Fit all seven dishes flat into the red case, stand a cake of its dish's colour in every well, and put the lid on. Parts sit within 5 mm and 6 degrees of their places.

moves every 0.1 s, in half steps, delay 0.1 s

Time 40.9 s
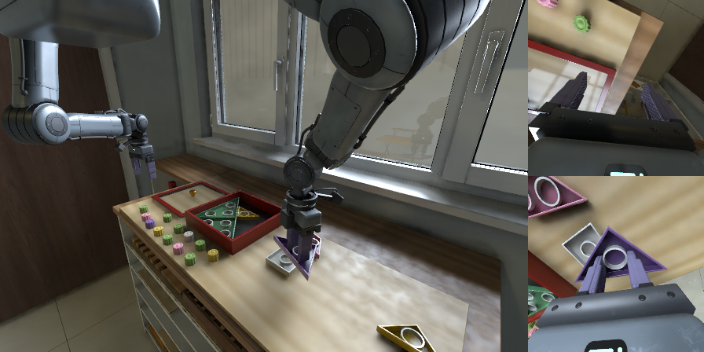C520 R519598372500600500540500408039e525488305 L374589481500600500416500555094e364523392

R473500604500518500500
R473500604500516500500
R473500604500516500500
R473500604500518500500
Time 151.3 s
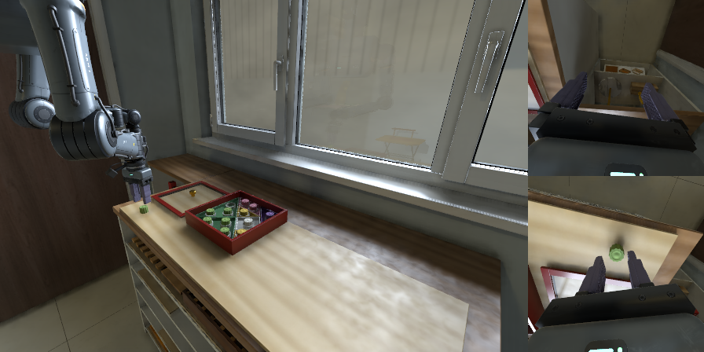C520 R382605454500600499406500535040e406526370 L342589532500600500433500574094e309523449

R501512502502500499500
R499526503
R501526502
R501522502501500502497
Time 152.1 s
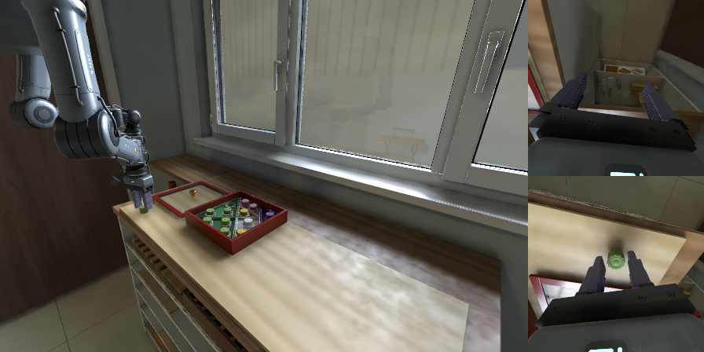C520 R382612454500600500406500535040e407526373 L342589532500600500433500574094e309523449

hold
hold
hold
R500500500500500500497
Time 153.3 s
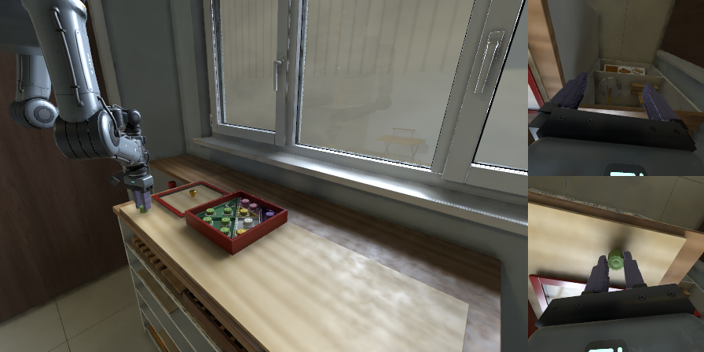C520 R382611454500600501406499535028e407526372 L342589532500600500433500574094e310523449

R513436500500494500497
R534430501500488500500
R564448504499480498500
R592470505499474498500
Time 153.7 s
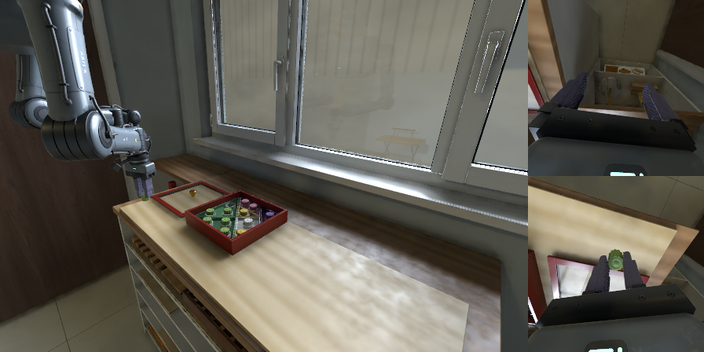C520 R387598454499600501404499528026e406525368 L342589532500600500433500574094e310523449

R603488506500472500497
R603498506500474500500
R603500506500474500500
R603498506499472498500
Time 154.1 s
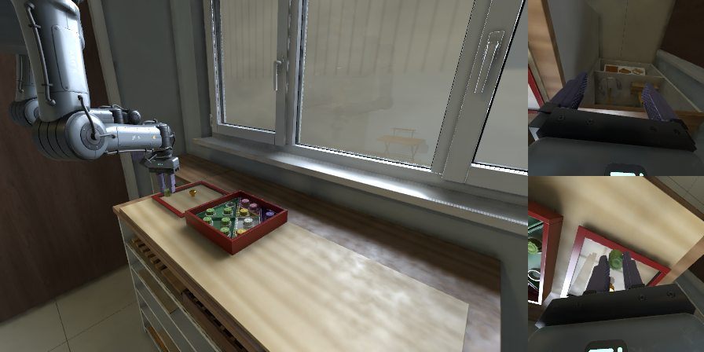C520 R410596456499600501400499508025e402525367 L342589532500600500433500574094e310523449

R603500506499474498500
R606500507500474500500
R603500506500474500500e532502546
R603500506499474498500
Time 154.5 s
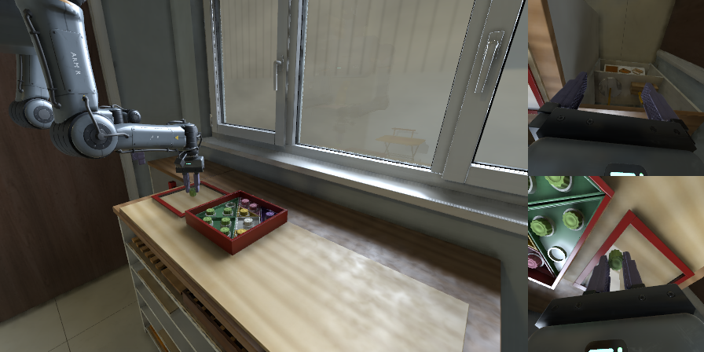C520 R433596457499600501401499487025e403526376 L342589532500600500433500574094e310523449

R605498506499474498500
R601500505500474500500
R592504505500476500500
R577508504499480498500
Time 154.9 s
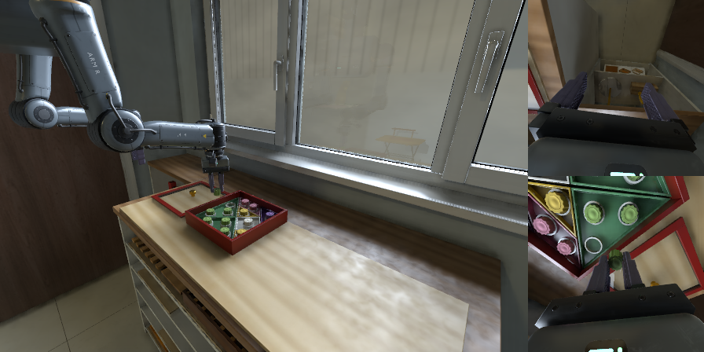C520 R456596459499600501406500467025e414525385 L342589532500600500433500574094e309523449

R553514502499488498500
R528516501500494500500
R509508501
hold
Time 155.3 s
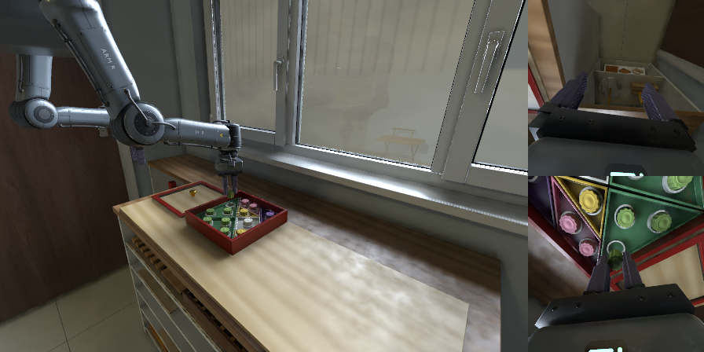C520 R466599460500600500409500459025e425523389 L342589532500600500433500574094e309523449

hold
R497520499
R498538501502498499500
R500540500
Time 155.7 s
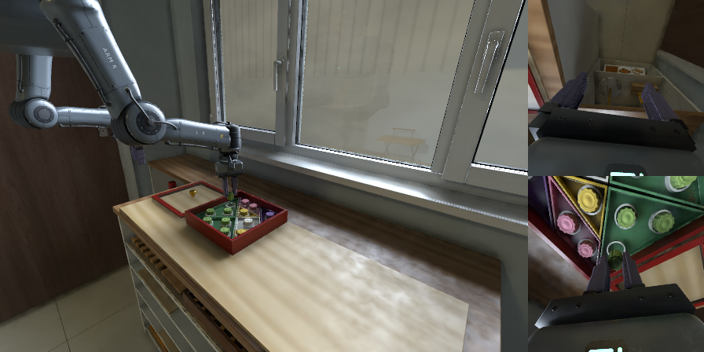C520 R466602460500600501409500459025e426523389 L342589532500600500433500574094e309523449

R500534500
R500528500
R498522501500500500512
hold
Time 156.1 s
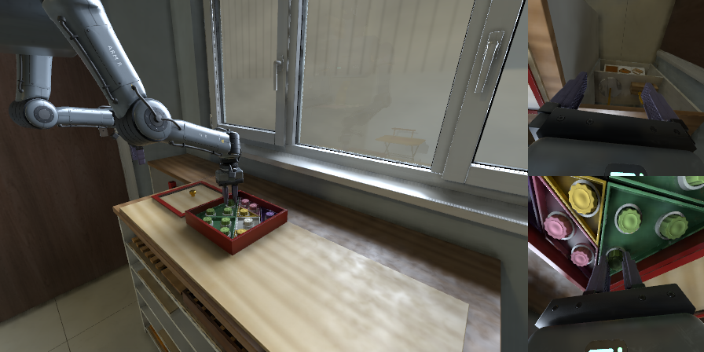C520 R466609460500600501409500458025e429521388 L342589532500600500433500574094e310523449

R500502500
hold
hold
hold
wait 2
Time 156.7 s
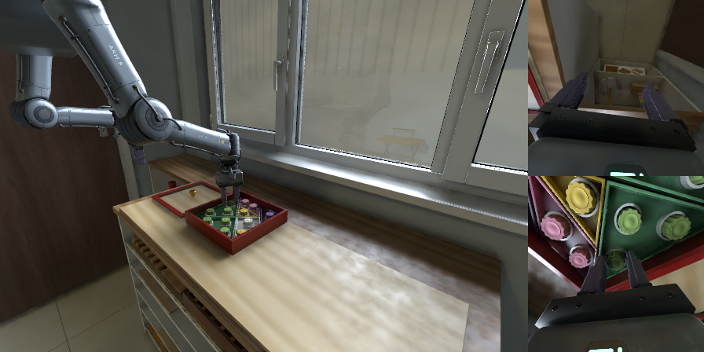C520 R466610460500600501409500458037e430521388 L342589532500600500433500574094e310523449

R500484500
R500466500
R498444501
R493430504500500500507
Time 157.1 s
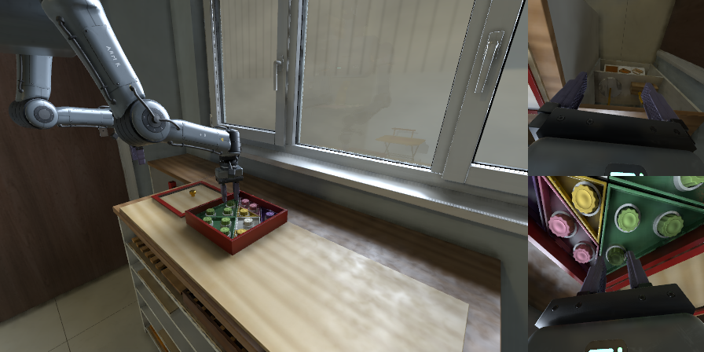C520 R465604460500600501409500458037e428522388 L342589532500600500433500574094e310523449

R468442519500502500500
R440466535
R423486546498502501500
R418496550
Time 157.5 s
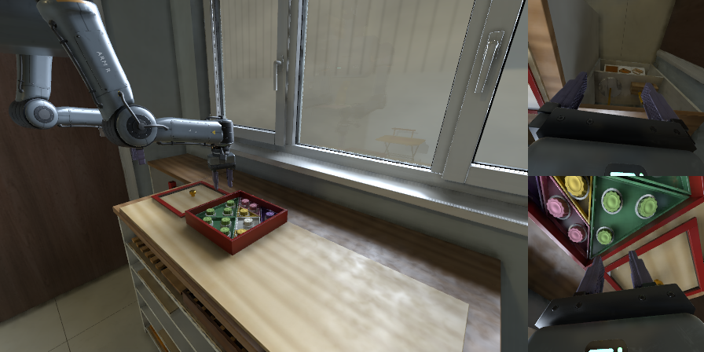C520 R456594465500600501409501459044e419524390 L342589532500600500433500574094e310523449

R418498550500502500500
R415500549500504500500
R415502549
R417506548498502501500
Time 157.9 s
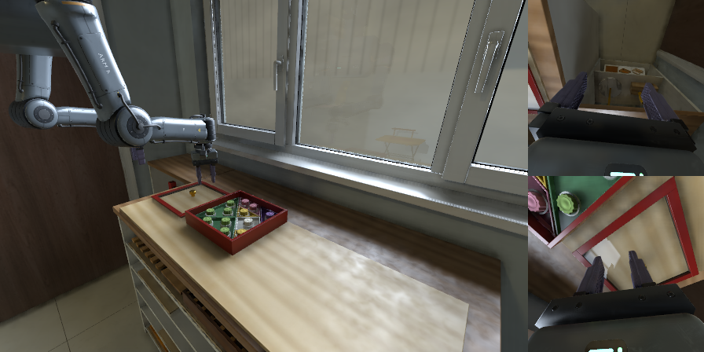C520 R437593476500600501408501461044e414525394 L342589532500600500433500574094e309523449

R426518545
R438530537500502500500
R464534520
R486532509
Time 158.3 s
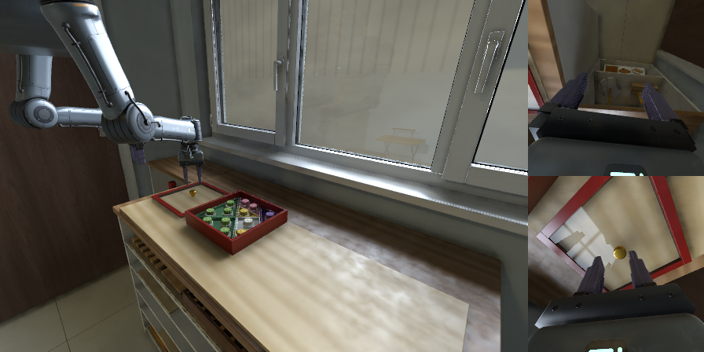C520 R422598485501600500407500462044e414523400 L342589532500600500433500574094e309523449

R498520501
hold
hold
hold
R497516503
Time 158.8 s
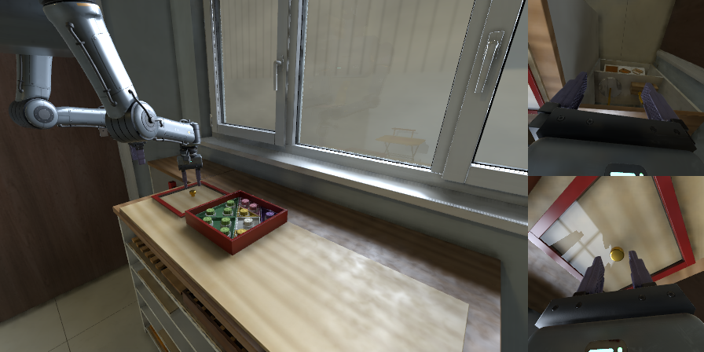C520 R421602485500600500407500462044e415523401 L342589532500600500433500574094e309523449

R495534504501502502500
R496536501
R500530500
R502524499
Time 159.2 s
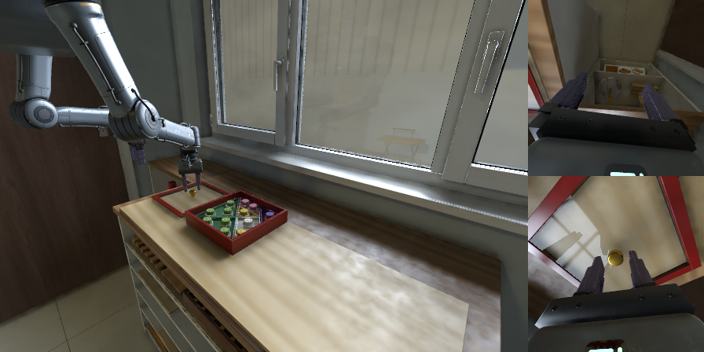C520 R420608486499600500407499463044e417522403 L342589532500600500433500574094e310523449

R500520500
R500512500
hold
hold
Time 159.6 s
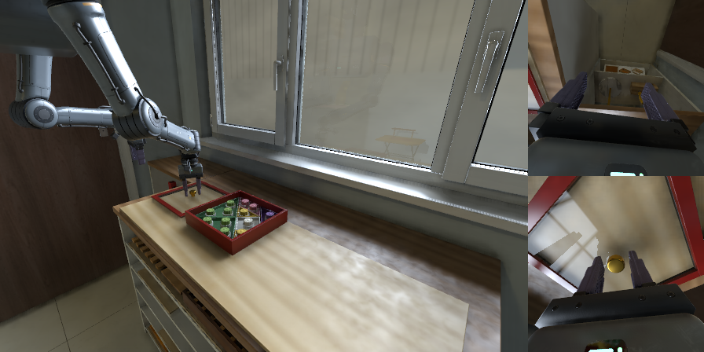C520 R421612486499600500407499463044e418522405 L342589532500600500433500574094e309523449

R500500500500500500481
hold
hold
hold
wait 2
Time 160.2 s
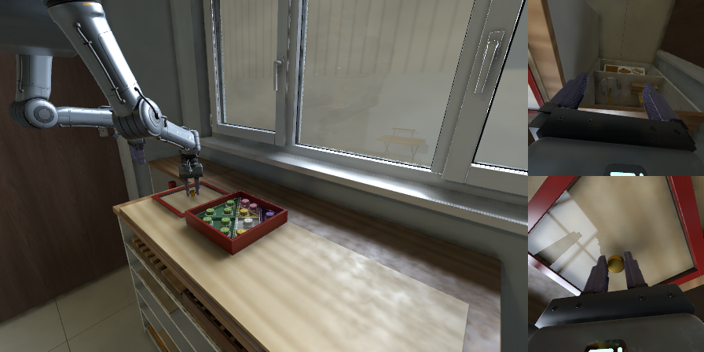C520 R421612486499600500407500463027e418522405 L342589532500600500433500574094e310523449

hold
R500500500500500500496
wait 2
R500486500500500500490
R500472500
R501454502
R504440499
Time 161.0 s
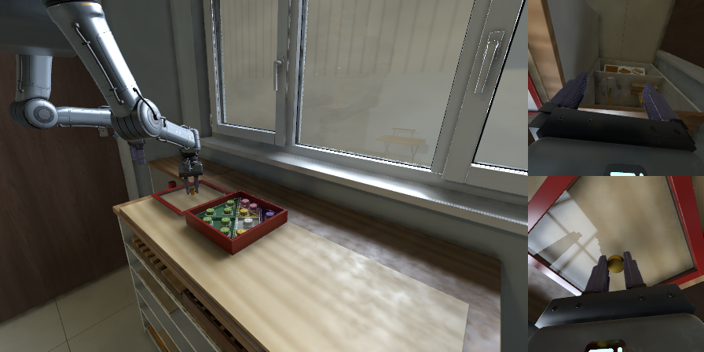C520 R421609485499600500407500463027e417522403 L342589532500600500433500574094e310523449

R520436483
R540444462
R559466443
R571488433
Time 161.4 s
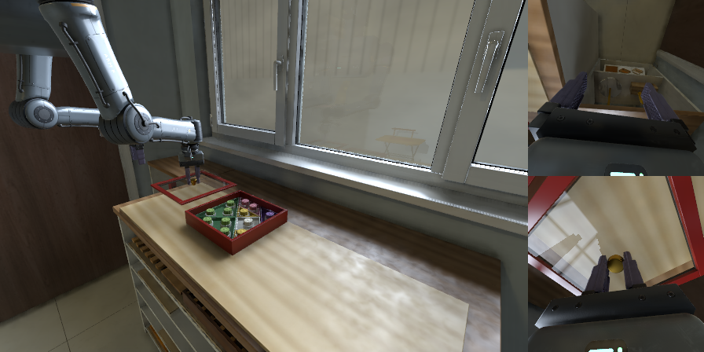C520 R425596481499600500407500463027e413524397 L342589532500600500433500574094e310523449

R576498429
R576498431
R574498431
R574498430
